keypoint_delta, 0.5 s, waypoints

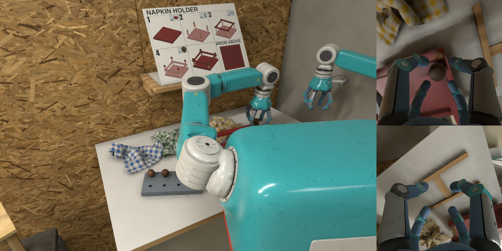R 524 430 912, 0 100 0, -79 0 -61, 51, tips 0 -32 123, 32 0 123, 0 32 123, -32 0 123. L 271 477 873, -4 99 11, 69 -5 72, 48, tips 0 31 123, 31 0 123, 0 -31 123, -30 0 123. Base. Camera 603, -2 49 87, 100 4 0

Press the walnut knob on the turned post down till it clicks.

R500500500496500497503500503t500500500i500500500m500500500r500500500 L491502517505505470512497476t500500499i500500500m500500500r500500499 B500500500
